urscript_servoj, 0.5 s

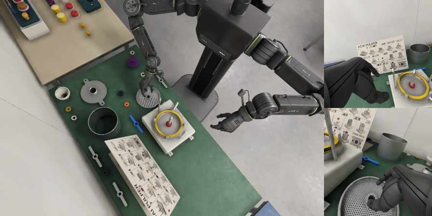R joints 73 56 -115 119 8 -47 125, 461 -155 817, 8 41 -91, 98 -20 0, 24, tips 13 14 104, 13 65 105, 5 37 62, -8 34 56, -18 33 50. L joints 125 82 -114 128 84 -53 63, 459 239 1103, 3 -45 -89, -100 -6 0, 26, tips 13 -13 105, 13 -66 105, 5 -37 62, -8 -34 55, -18 -33 50. Torso joints 733. Base. Camera 822 175 1844, -31 -19 -93, -66 75 7
servoj([1.2669, 0.9808, -2.0100, 2.0774, 0.1379, -0.8158, 2.1773]) # right
rq_move(179) # right
set_thumb([0.013, 0.014, 0.104]) # right
set_index([0.013, 0.065, 0.105]) # right
set_middle([0.005, 0.037, 0.062]) # right
set_ring([-0.008, 0.034, 0.056]) # right
set_little([-0.018, 0.033, 0.050]) # right
servoj([2.1838, 1.4366, -1.9910, 2.2426, 1.4729, -0.9320, 1.0947]) # left
rq_move(172) # left
set_thumb([0.013, -0.013, 0.105]) # left
set_index([0.013, -0.066, 0.105]) # left
set_middle([0.005, -0.037, 0.062]) # left
set_ring([-0.008, -0.034, 0.055]) # left
set_little([-0.018, -0.033, 0.050]) # left
set_torso([0.733])
set_base([0.000, 0.000, 0.0000])

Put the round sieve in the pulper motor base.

servoj([1.1387, 0.9272, -1.9795, 1.9552, 0.0219, -0.7697, 2.2383]) # right
set_thumb([0.012, -0.013, 0.105]) # left
set_middle([0.006, -0.037, 0.062]) # left
set_ring([-0.009, -0.034, 0.055]) # left
set_base([0.000, 0.000, -0.0001])
